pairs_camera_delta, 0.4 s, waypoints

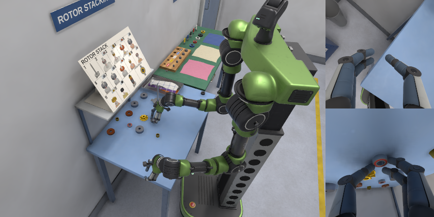R -73 77 1541, -45 79 42, 30 57 -76, 20, tips 0 -19 144, 12 25 146, -12 11 143. L -79 343 1143, -49 59 64, -13 -78 62, 24, tips 0 21 146, 12 -20 147, -12 -20 146. Base. Camera 1153, 2 -71 -70

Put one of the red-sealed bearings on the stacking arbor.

R: position x=+1 y=-11 z=-11 rotation rx=+0.2 ry=+0.0 rz=+0.0 grip=-15 thumb thumb_x=+0 thumb_y=+6 thumb_z=-1 index index_x=+0 index_y=-14 index_z=-3 middle middle_x=+0 middle_y=+3 middle_z=+2 | L: position x=+0 y=+0 z=+0 thumb thumb_x=+0 thumb_y=+0 thumb_z=+0 index index_x=+0 index_y=+0 index_z=+0 middle middle_x=+0 middle_y=+1 middle_z=+0 | base forward=+0 left=+0 turn_left=+0.0
